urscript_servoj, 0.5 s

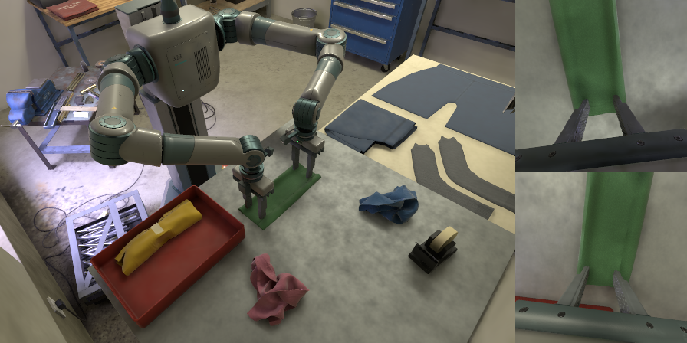R joints 102 33 -114 96 -82 72 -30, 636 -185 22, 0 0 -100, 100 1 0, 51. L joints 91 20 -97 90 -89 83 -19, 634 51 22, 0 0 -100, -100 -2 0, 50. Torso joints 656. Base. Camera 1126 -593 887, -51 45 -73, 70 71 -5
servoj([1.7752, 0.5713, -1.9872, 1.6800, -1.4359, 1.2528, -0.5308]) # right
rq_move(154) # right
servoj([1.5885, 0.3476, -1.6996, 1.5742, -1.5599, 1.4438, -0.3270]) # left
rq_move(155) # left
set_torso([0.656])
set_base([0.000, 0.000, 0.0000])

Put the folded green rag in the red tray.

servoj([1.7705, 0.5712, -1.9875, 1.6749, -1.4377, 1.2504, -0.5352]) # right
servoj([1.5856, 0.3449, -1.7005, 1.5702, -1.5614, 1.4424, -0.3284]) # left
set_base([0.000, 0.000, 0.0001])
